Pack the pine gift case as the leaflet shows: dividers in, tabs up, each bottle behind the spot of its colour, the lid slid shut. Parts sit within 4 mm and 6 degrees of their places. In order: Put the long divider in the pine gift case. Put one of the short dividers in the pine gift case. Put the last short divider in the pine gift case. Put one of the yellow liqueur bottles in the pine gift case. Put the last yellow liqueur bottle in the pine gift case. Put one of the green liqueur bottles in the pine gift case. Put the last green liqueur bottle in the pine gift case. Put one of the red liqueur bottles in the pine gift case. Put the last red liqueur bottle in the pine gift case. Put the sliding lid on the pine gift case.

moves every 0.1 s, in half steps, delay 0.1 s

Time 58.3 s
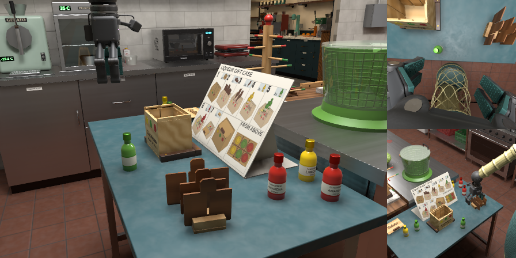C519 R449534447500600499516499401112e405397368

hold
B501500503
B502500511
B504500523
R499500503 B505500534
B507500544
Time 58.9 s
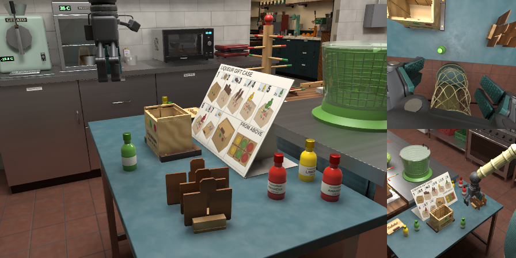C519 R447534453500600499521499402112e406397371

R499500503 B509500554
B511501562
B512501569
B512501572
R498500501 B513501576
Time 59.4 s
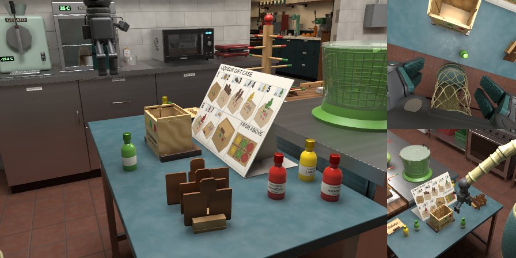C519 R435534480500600499542499409112e413397389

B514501578
R499500503 B513501578
B513501576
B513501573
B512501569
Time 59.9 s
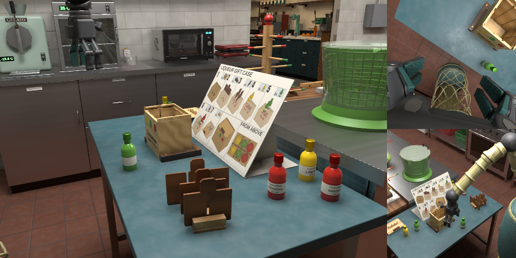C519 R411534509500600499566499425112e417397416

B510501562
B509501553
R501498497 B508501544
B506500534
B504500523
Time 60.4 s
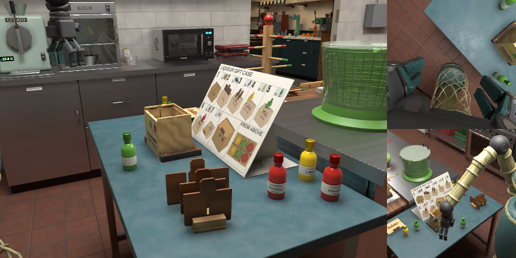C519 R390534525501600499580499440112e414397437

B502500512
R501500497
hold
hold
hold
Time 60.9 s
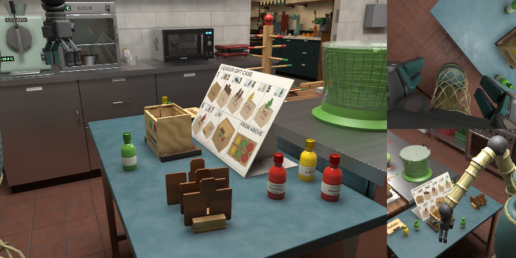C519 R387534527501600499582499443112e413397440

hold
R515504484500502500497
R535508466500506500491
R555512445500512500500
R569516431499514498494
R580520421497516499500
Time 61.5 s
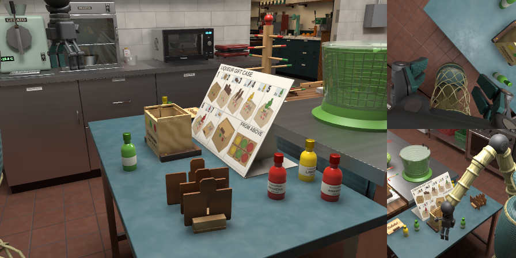C519 R393536521500600500579499439103e416395436

R585520417497516499493e534486447
R588522414499516498500e536486447
R587522412499516498494e531488449
R586520412497518499500e525490451
R584522415497518497493e524492453
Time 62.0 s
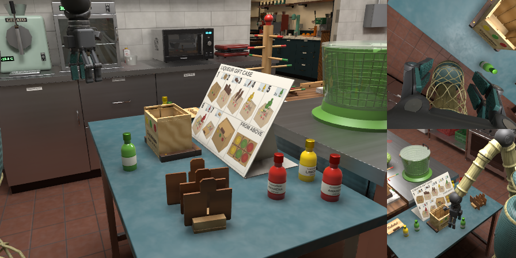C519 R417542498501600499569499428083e425391422

R588522414497516497500e522494454
R588522414499516496494e521494457
R586520414499518496500
R586520414497518497494
R586522414497516497500
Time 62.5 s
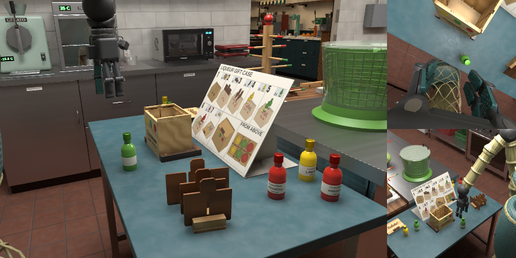C519 R440547475501600498556498417069e434390409

R589522415497516497493
R588520414497516497500e528504465
R588520414499518496494e532506463
R588520414499518496500e528508467
R589520415497516497494
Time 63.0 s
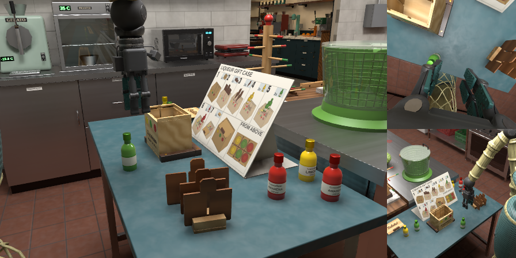C519 R464553452501600497543497410048e443391397

R589520415497516497500
R588522414497516497494
R588522414497518497500e535514473
R586518419496516495496e533514473
R571514432496512495500e527512480
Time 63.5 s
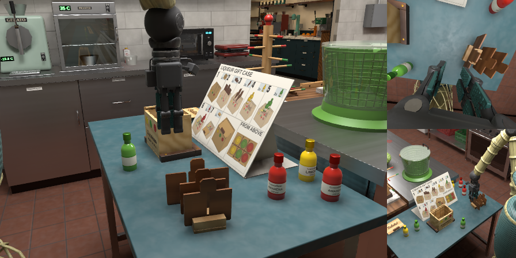C519 R488559429501600496528496404036e454395386

R552510450497510497500e519510489
R534506469
R521504482497504499500
R514502491
R507500495499502498500
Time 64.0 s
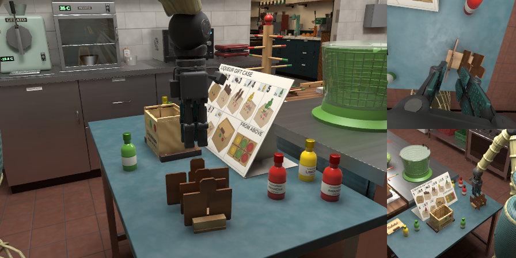C519 R500562417501600494520494402031e460398380

hold
R500498500
hold
hold
R500500500
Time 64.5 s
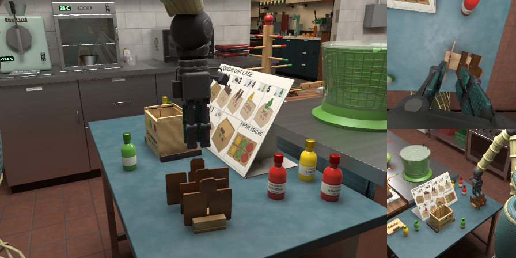C519 R501562416502600494519494402031e460398381

hold
R499502503
R501514508501498502500
R500526513501496502494
R501534510
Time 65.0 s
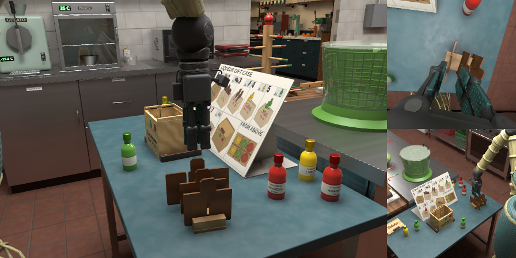C519 R502564417502600495520494402031e462399382

R499536504500500500494
R498536501500500500500
R499534498
R499526498
R499516498
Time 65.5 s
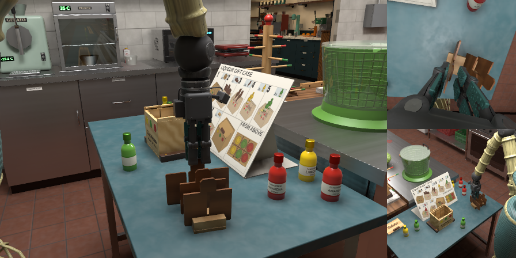C519 R502574418501600494521494402022e469404391

R497508499
R498502501500500500497
R500498500500500500497
R500498500500500500478
hold
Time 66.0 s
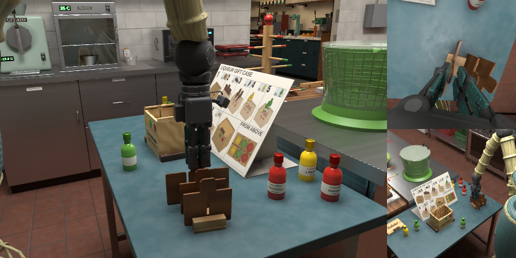C519 R502576417501600494521494402016e471405393

hold
hold
hold
hold
R499478503
R496454506500502500500e468478458
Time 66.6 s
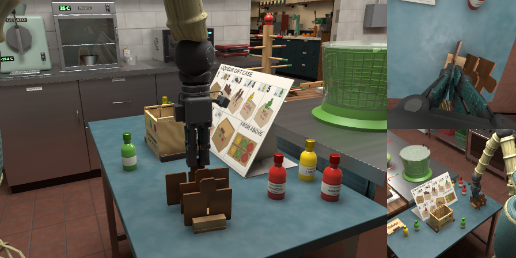C519 R502575418501600494521494402003e471405393

R488440521500510500500e455470463
R479438542502520499500
R468436571502534499500
R457434589502544499500
R454432597502548499500
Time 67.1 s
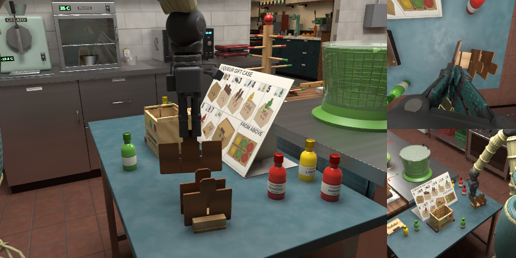C519 R496559429501600495502495400003e458397389

R453432600503550501500e427474539
R458440602503552501500e434480541
R462446609504552501500e434486553
R465456616504552501500
R468464620504554501500
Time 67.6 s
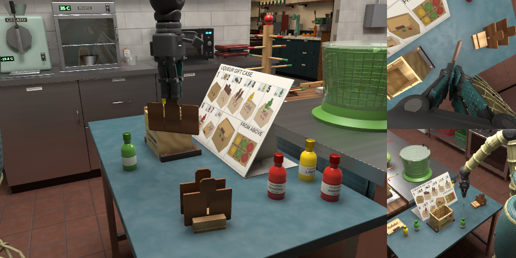C519 R485543456500600496456497410003e436390403

R476474623504554501500
R483484625504552501500
R487492626504550499500e463524594
R490500622504548499500e467530592
R494502602504540499500
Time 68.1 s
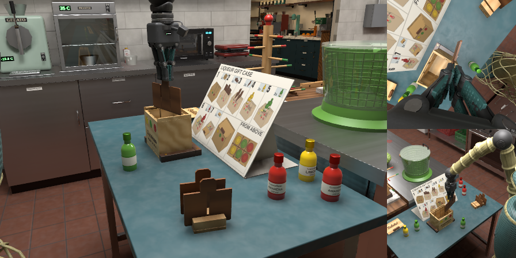C519 R478538489500600498419499442003e421393428

R496502578503530501500
R498500549503520501500
R499502528502512499500
R501500515502506499500
R499500509502504499500
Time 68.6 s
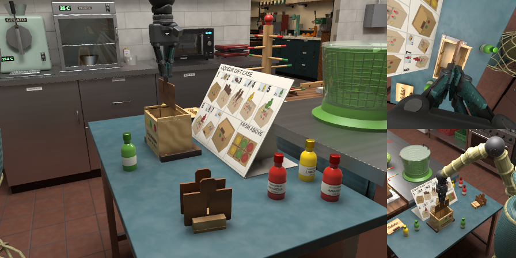C519 R477538505500600500408500460003e414399443

hold
hold
hold
R495510504
R494522506497500499500
R495528504
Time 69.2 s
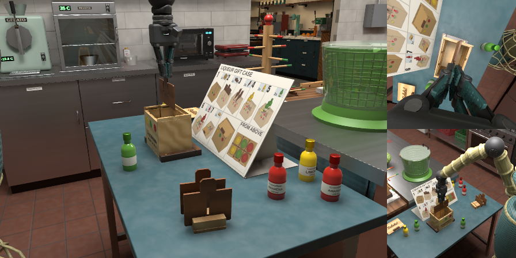C519 R477539506500600500408500461003e414399444

R497526503
R498522501
R499524498
R499532498
R501540502
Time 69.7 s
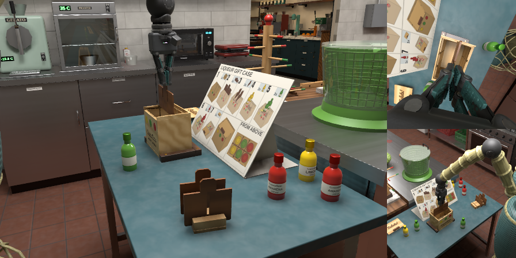C519 R476546506500600500408501461004e416402448

R499542504
R499546503
R498550501
R499552503
R501552502e540520516
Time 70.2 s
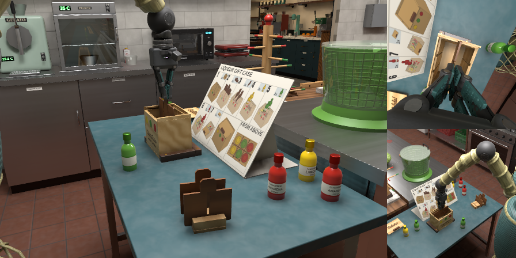C519 R476558506501600498408500461003e420407455

R501552502
R501552502
R501548502
R498534501
R498522501
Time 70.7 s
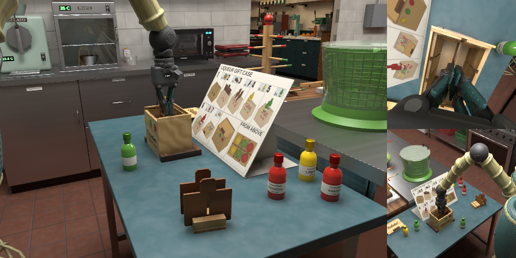C519 R477572506500600499408500461003e428413461

R498516501
R498514501
hold
R500502500
hold
